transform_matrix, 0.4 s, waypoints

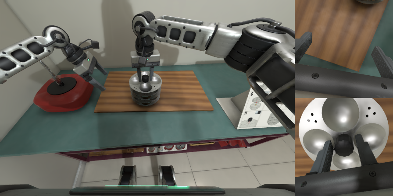R 490 9 157, 0 0 -100, -16 99 0, 42. L 492 212 145, 7 -41 -91, -98 -18 0, 110. Base. Head 0 50. Camera 117 0 453, 64 0 -77, 0 -100 0
right matrix: -0.988 -0.156 0.003 0.490 -0.156 0.988 0.000 0.009 -0.003 0.000 -1.000 0.157; gripper: 0.042
left matrix: 0.163 -0.984 0.075 0.492 -0.892 -0.180 -0.414 0.212 0.421 0.001 -0.907 0.145; gripper: 0.110
base: 0.000 0.000 0.000
head: -0.002 0.872

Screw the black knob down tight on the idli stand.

right matrix: -0.737 -0.676 0.001 0.490 -0.676 0.737 0.002 0.009 -0.002 0.001 -1.000 0.157
left matrix: 0.166 -0.983 0.075 0.492 -0.893 -0.182 -0.413 0.212 0.419 0.001 -0.908 0.145
